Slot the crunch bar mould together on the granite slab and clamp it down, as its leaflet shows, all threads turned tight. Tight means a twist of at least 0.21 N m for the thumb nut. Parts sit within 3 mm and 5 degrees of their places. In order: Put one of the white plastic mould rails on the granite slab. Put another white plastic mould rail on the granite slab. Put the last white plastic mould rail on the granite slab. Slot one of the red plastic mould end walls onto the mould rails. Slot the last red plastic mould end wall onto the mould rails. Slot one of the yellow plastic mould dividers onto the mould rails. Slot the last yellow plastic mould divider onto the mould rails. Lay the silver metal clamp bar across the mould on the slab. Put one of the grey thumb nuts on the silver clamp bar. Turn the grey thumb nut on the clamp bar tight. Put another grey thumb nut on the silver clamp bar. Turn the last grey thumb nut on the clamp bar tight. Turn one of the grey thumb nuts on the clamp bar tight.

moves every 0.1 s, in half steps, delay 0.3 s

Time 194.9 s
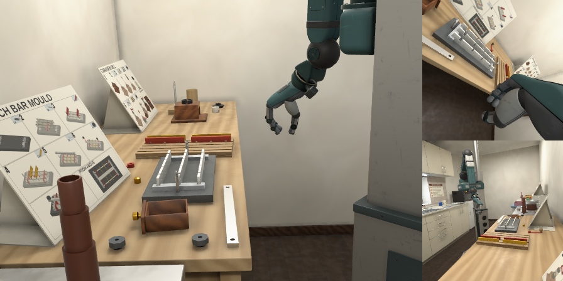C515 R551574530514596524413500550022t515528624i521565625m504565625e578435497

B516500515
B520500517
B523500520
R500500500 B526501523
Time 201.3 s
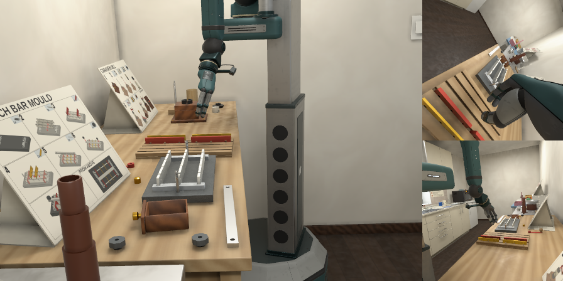C515 R495574604472596502494500400022t515528624i521565625m504565625e513435642

R504548517498504499500
R505562515
R502554510
R500536503
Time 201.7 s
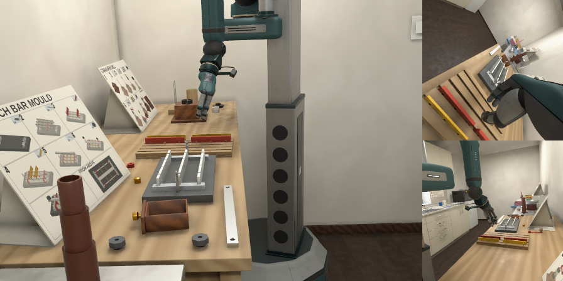C515 R495576605472596502493500400022t515528624i521565625m504565625e512438641

R502518501
hold
hold
hold
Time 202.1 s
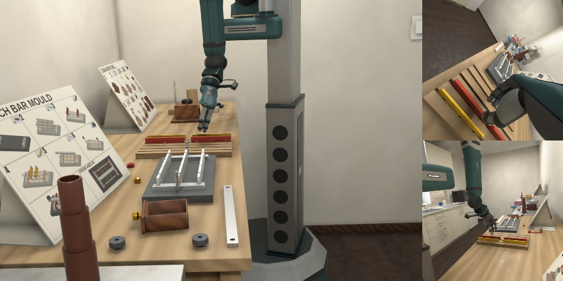C515 R496589608473596502492500400022t515528624i521565625m504565625e510449637

hold
R502506501498502499500
R503516500
R503526500501500498500
R503532500501500498500
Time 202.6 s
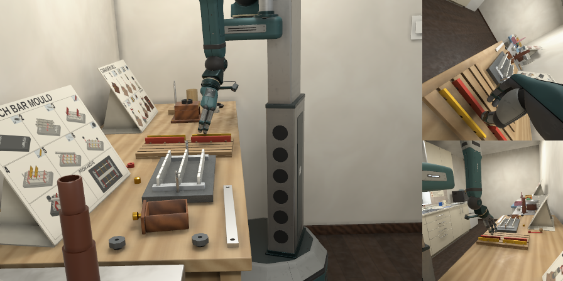C515 R496589608473596502492500400022t515528624i521565625m504565625e510449637

R500528500
R500522500
R502512501
hold
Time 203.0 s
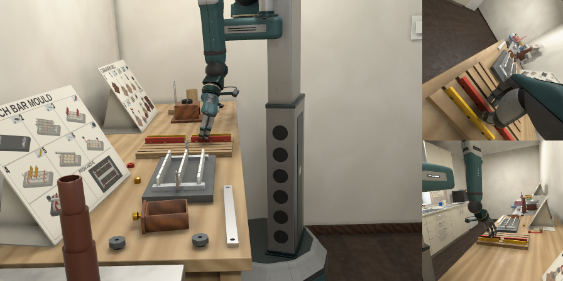C515 R497595608474597503491500400022t515528624i521565625m504565625e510454636

hold
Rt500505500i501495500m500496500
hold
Ri500495500m500495500
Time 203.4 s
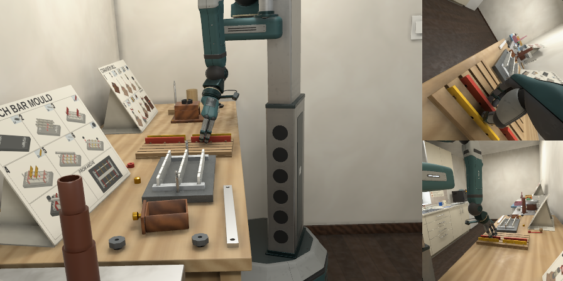C515 R497597607474597502491500400022t515528624i521565625m504565625e509457635

Rt500504500i500495500m500495500
Rt500504500i500495500m500495500
Rt500504500i500494500m500495500
Rt500504500i500494500m500495500
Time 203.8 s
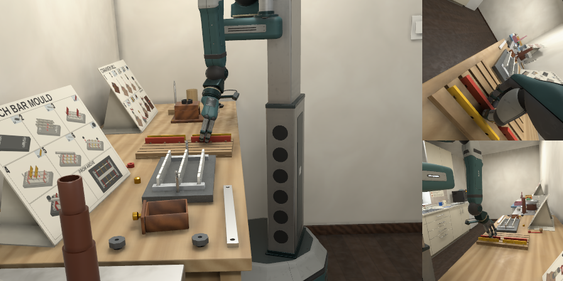C515 R497597607474597502491500400013t515533624i521561626m504561625e509457635

R499502502t500499500i500493500m501500500
Rt500505498i500496498m500499499
Rt501513495i499492496m500497498
Rt502521492i499488494m500494497
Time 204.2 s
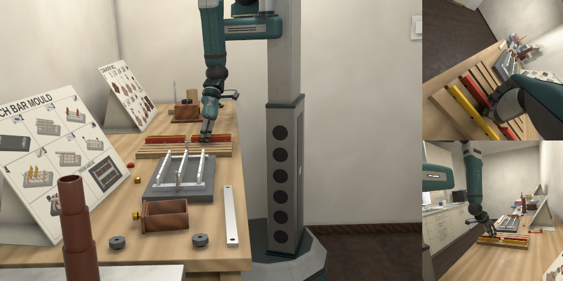C515 R497597607474597502491500400005t515535625i521556626m504556626e509457635

Rt502521492i499487494m501494497
Rm501493497
Rt502519493
hold
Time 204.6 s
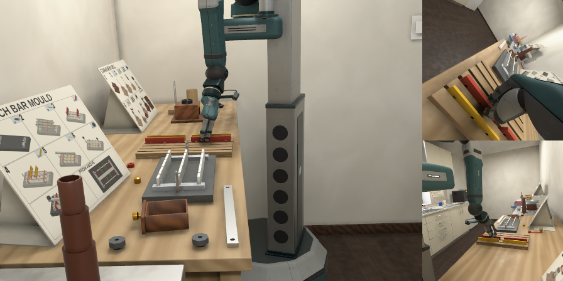C515 R497597607474597502491500400003t515537624i522555626m504556625e509457635

hold
R500496500
R500490500
R500472500t502516494i498488495m500494497
R502452501t502513496i498490496m500495498
R500430500
